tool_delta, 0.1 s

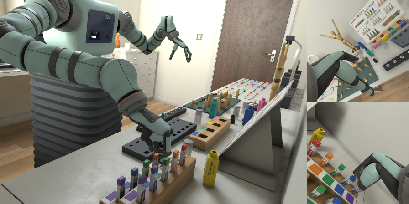R 38 262 440, 13 99 -8, 82 -15 -55, 0, tips 18 37 68, 14 43 105, 5 37 62. L 152 129 1236, 0 100 0, -91 0 40, 81, tips 13 10 103, 18 -89 104, 3 -90 105. Base. Camera 396, 3 29 96, 100 -10 0

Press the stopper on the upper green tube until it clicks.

R529499498500500500500t501500501i500498499m500500500 L499502500500500500500t500500500m500500500 B500500500
